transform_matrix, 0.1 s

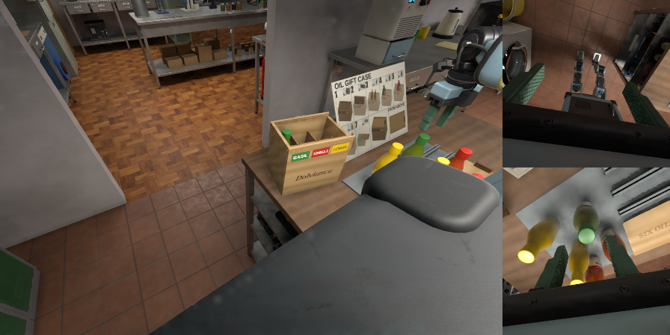R 262 -785 1088, -1 -1 -100, -28 -96 1, 54. L 414 122 1383, 0 0 -100, 0 -100 0, 110. Base. Head -33 44. Camera 93 -44 1438, 60 -39 -69, -54 -84 0
right matrix: 0.961 -0.275 -0.012 0.262 -0.275 -0.961 -0.006 -0.785 -0.010 0.009 -1.000 1.088; gripper: 0.054
left matrix: 1.000 0.001 0.000 0.414 0.001 -1.000 0.000 0.122 0.000 0.000 -1.000 1.383; gripper: 0.110
base: 0.000 0.000 0.000
head: -0.575 0.768

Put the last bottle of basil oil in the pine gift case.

right matrix: 0.961 -0.275 -0.004 0.262 -0.275 -0.961 -0.010 -0.786 -0.001 0.011 -1.000 1.063; gripper: 0.045
head: -0.572 0.766
